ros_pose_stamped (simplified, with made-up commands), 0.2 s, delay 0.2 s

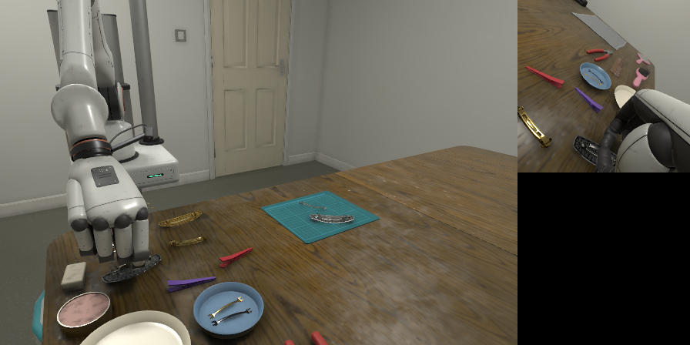R 609 -36 15, 3 0 -100, 99 10 3, 0, tips 24 59 154, 27 74 156, 9 63 91, -14 60 82, -31 59 74. Camera 1123 -87 368, -80 48 -35, 51 86 2
pose: {position: {x: 0.6087, y: -0.0358, z: 0.0154}, orientation: {x: 0.670, y: 0.742, z: 0.010, w: 0.010}}
gripper: {position: 0.0000}
thumb: {thumb_x: 0.0244, thumb_y: 0.0590, thumb_z: 0.1543}
index: {index_x: 0.0266, index_y: 0.0742, index_z: 0.1559}
middle: {middle_x: 0.0094, middle_y: 0.0634, middle_z: 0.0914}
ring: {ring_x: -0.0140, ring_y: 0.0595, ring_z: 0.0817}
little: {little_x: -0.0308, little_y: 0.0589, little_z: 0.0743}

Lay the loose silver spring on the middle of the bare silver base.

pose: {position: {x: 0.6083, y: -0.0357, z: 0.0040}, orientation: {x: 0.670, y: 0.743, z: 0.012, w: 0.010}}
thumb: {thumb_x: 0.0248, thumb_y: 0.0614, thumb_z: 0.1530}
index: {index_x: 0.0267, index_y: 0.0729, index_z: 0.1552}
middle: {middle_x: 0.0093, middle_y: 0.0632, middle_z: 0.0916}
ring: {ring_x: -0.0144, ring_y: 0.0592, ring_z: 0.0819}
little: {little_x: -0.0303, little_y: 0.0587, little_z: 0.0747}
